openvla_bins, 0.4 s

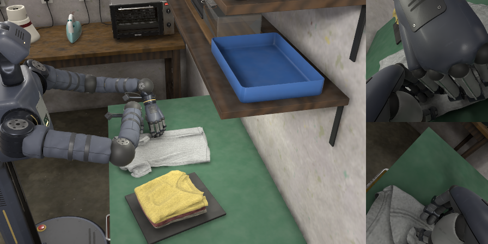R -228 70 1740, 3 86 50, -15 -49 86, 12, tips 15 33 124, 21 61 125, 4 61 125, -13 61 122, -28 63 109. L -138 54 1774, 4 86 52, -38 -47 80, 14, tips 15 -32 124, 21 -62 125, 4 -62 125, -13 -62 122, -28 -64 109. Base. Camera 1856, -2 -83 -56

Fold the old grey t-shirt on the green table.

129 132 122 128 128 128 34 128 128 128 128 128 128 128 128 128 128 128 128 128 128 128 128 128 128 128 128 128 29 129 123 127 128 130 128 128 129 127 128 132 128 128 132 128 128 128 128
